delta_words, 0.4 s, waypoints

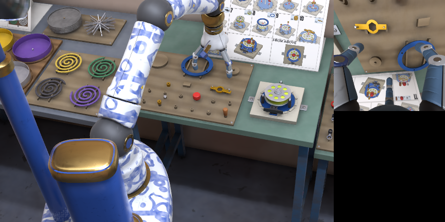R 40 1259 1443, 1 100 2, -56 -1 83, 125, tips 0 -70 146, 61 35 147, -61 35 147. Base. Camera 1317, -7 71 70, 99 10 0

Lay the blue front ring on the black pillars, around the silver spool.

R left 67 down 28 away 53 tipnear 1 ccw 9 open 1t500500500i500500500m500500500 B500500500
